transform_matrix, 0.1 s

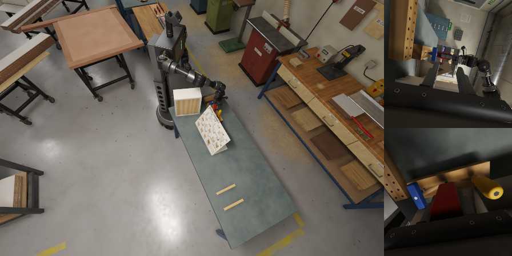R 637 -290 172, 0 -1 -100, 59 -80 0, 42. L 427 -28 186, 79 -61 1, -1 1 100, 40. Base. Camera 611 -1370 1575, -10 47 -88, 96 27 4
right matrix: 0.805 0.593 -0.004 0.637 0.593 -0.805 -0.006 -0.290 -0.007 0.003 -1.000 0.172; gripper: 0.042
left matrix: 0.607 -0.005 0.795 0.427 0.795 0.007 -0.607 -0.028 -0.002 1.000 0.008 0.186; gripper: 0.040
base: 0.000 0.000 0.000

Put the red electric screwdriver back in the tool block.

right matrix: 0.805 0.593 -0.007 0.636 0.593 -0.805 -0.006 -0.289 -0.010 0.001 -1.000 0.166; gripper: 0.032
left matrix: 0.607 -0.005 0.795 0.427 0.795 0.007 -0.607 -0.028 -0.002 1.000 0.009 0.186
